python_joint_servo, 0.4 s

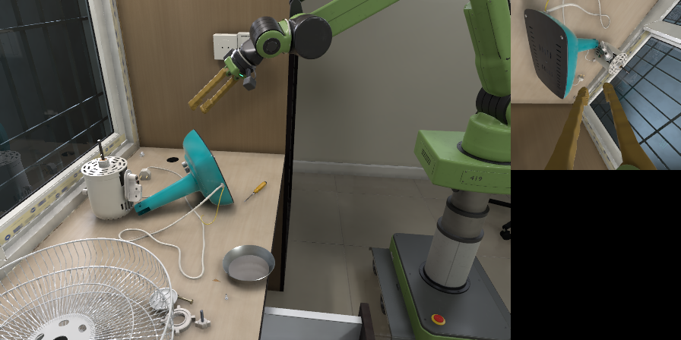R joints 69 33 115 -20 48 69, 333 -920 312, -1 -71 -70, 78 -45 44, 30. Torso joints 197. Camera 1252 -644 606, -88 -12 -46, -13 99 0
arm.servo_j([1.200, 0.583, 2.010, -0.356, 0.843, 1.202])
arm.gripper.move(0.030)
torso.move(0.197)

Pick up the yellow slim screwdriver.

arm.servo_j([1.231, 0.519, 1.989, -0.229, 0.949, 1.390])
